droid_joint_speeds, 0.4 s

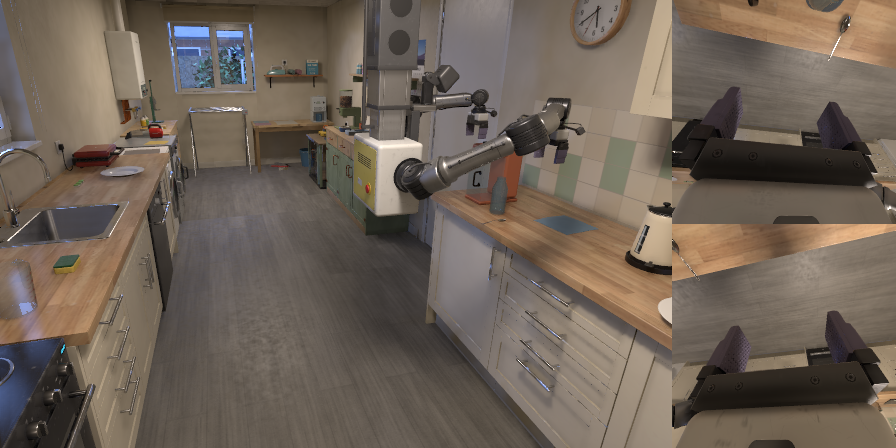R joints 133 43 -116 89 -60 97 -140, 524 -283 392, 0 0 -100, 0 -100 0, 94. L joints 126 37 -110 80 -63 98 -141, 564 256 388, 0 0 -100, 0 -100 0, 94. Torso joints 535. Base. Camera -633 -1557 723, 25 90 -36, 96 -26 0

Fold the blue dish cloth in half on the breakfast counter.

[0.00, 0.01, 0.00, 0.02, 0.00, 0.00, 0.01, 0.00, 0.00, 0.01, 0.00, 0.03, 0.00, 0.00, 0.01, 0.00, 0.000, 0.202, 0.000, 0.005]
